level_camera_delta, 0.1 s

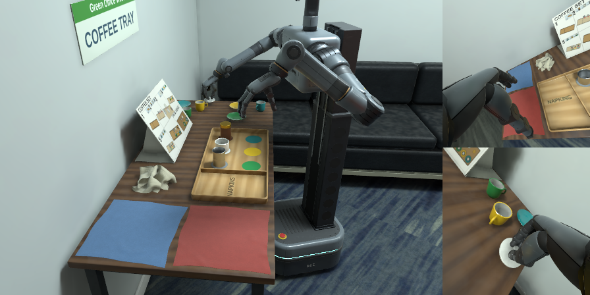R -90 817 2112, 0 100 0, -97 0 -23, 9, tips 17 32 123, 24 55 125, 6 60 124, -13 40 61. L 116 487 1134, 0 100 0, 98 0 20, 96, tips 17 13 122, 29 -106 123, 6 -107 125, -18 -107 121. Base. Camera 868, -1 49 87, 100 2 0

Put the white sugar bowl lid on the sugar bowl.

R500492500500500500491t501507498i500496499m500496499r500500498 L500500500
